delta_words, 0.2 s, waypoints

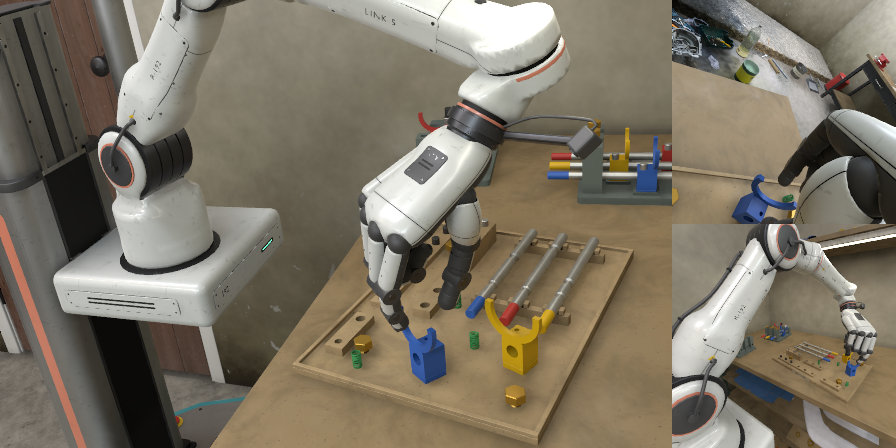R 42 436 689, -7 99 12, -88 0 -48, 25, tips 22 34 177, 21 99 179, 9 62 105, -14 57 94, -31 56 84. Base. Camera 541, -6 42 90, 99 13 0

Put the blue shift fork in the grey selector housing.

R down 18 tipnear 1 open 1t499499500i500499500m500500500r500500500l500500499 B500500500
